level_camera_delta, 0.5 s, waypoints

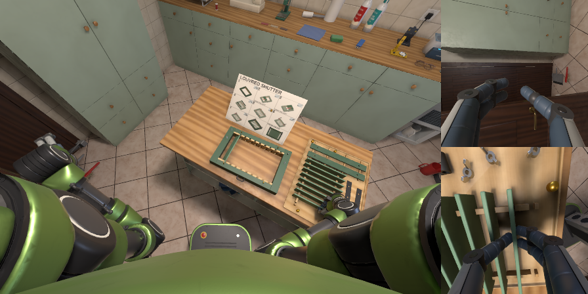R 511 888 154, 0 100 0, -50 0 -86, 2, tips 0 -10 145, 12 9 147, -12 10 147. L -582 509 304, -71 26 66, 16 96 -21, 20, tips 0 19 146, 12 -18 147, -12 -18 147. Base. Camera 931, 0 87 49, 100 0 0

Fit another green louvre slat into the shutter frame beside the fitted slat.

R499471502499500500498t500529481i500476486m500476487 L500500500500500500499t500500500i500500500m500500500 B500500500
